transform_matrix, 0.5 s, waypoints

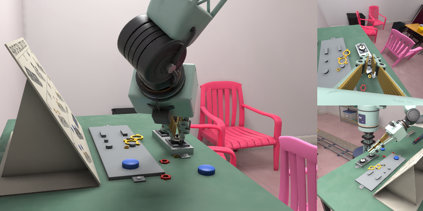R 729 665 56, 69 -39 -61, -50 -87 -1, 12. Camera -75 957 293, 94 -28 -21, -29 -96 2
matrix: 0.524 -0.501 0.689 0.729 -0.310 -0.866 -0.393 0.665 0.793 -0.008 -0.609 0.056; gripper: 0.012

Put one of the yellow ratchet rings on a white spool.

matrix: 0.527 -0.493 0.693 0.731 -0.306 -0.870 -0.387 0.668 0.793 -0.008 -0.609 0.073; gripper: 0.015
